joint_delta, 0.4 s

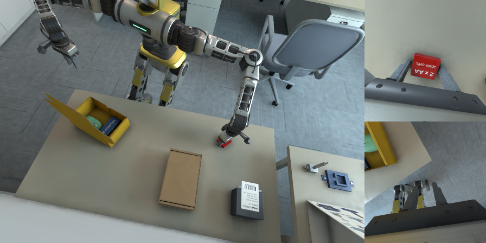R joints 98 63 -89 123 98 -95 60, 360 -240 184, 1 0 -100, 0 -100 0, 35. L joints 96 105 -116 92 88 -69 54, 247 593 15, 0 0 -100, 92 -39 0, 73. Torso joints 338. Base. Camera 727 512 916, -45 -16 -88, -49 87 9

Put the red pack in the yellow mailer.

L500500501500500499500493 B500500500
